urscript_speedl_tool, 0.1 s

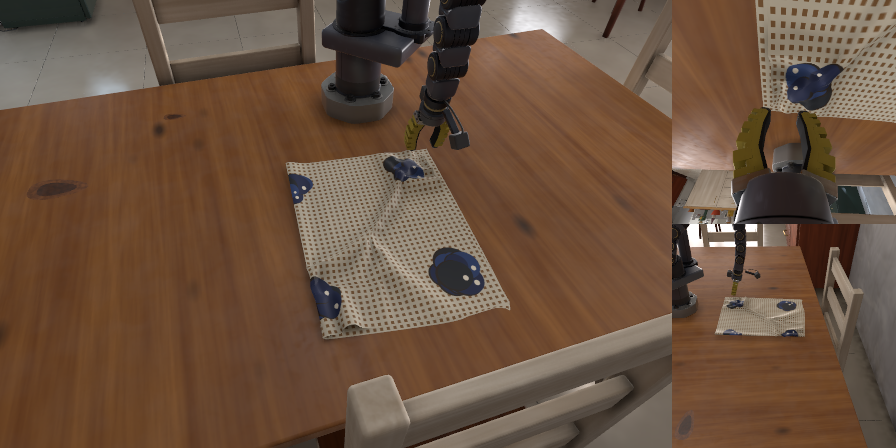R 168 507 683, -3 98 21, -98 1 -19, 32. Camera 576, 0 74 68, 100 0 0

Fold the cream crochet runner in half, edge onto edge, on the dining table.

speedl(in_tool([-0.038, -0.021, 0.026, 0.01, -0.08, -0.01]), a=5)
rq_move(168)
